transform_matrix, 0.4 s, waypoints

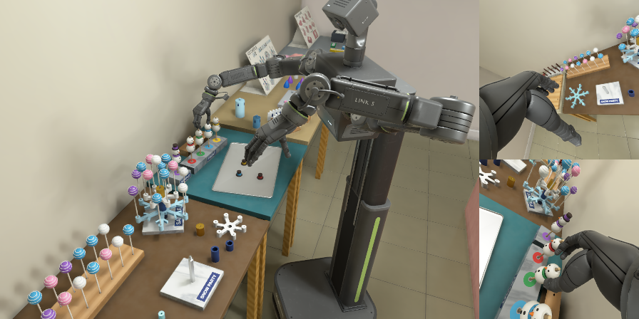R 514 -457 180, 0 -1 -100, 79 62 0, 44, tips 13 11 104, 20 67 105, 5 68 105, -9 34 55, -18 33 50. L 428 375 532, 0 0 -100, -100 0 0, 81, tips 13 10 103, 18 -89 104, 3 -90 105, -11 -90 102, -24 -88 86. Base. Camera 647 1152 1058, -15 -82 -56, -98 18 0
right matrix: -0.618 0.786 0.001 0.514 0.786 0.618 -0.005 -0.457 -0.005 -0.003 -1.000 0.180; gripper: 0.044; thumb: 0.013 0.011 0.104; index: 0.020 0.067 0.105; middle: 0.005 0.068 0.105; ring: -0.009 0.034 0.055; little: -0.018 0.033 0.050
left matrix: 0.001 -1.000 -0.001 0.428 -1.000 -0.001 -0.001 0.375 0.001 0.001 -1.000 0.532; gripper: 0.081; thumb: 0.013 0.010 0.103; index: 0.018 -0.089 0.104; middle: 0.003 -0.090 0.105; ring: -0.011 -0.090 0.102; little: -0.024 -0.088 0.086
base: 0.000 0.000 0.000

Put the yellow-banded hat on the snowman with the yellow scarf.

right matrix: -0.574 0.819 0.000 0.374 0.819 0.574 0.002 -0.407 0.001 0.001 -1.000 0.107; gripper: 0.045; little: -0.017 0.033 0.050
left matrix: 0.001 -1.000 -0.001 0.427 -1.000 -0.001 -0.001 0.375 0.001 0.001 -1.000 0.532
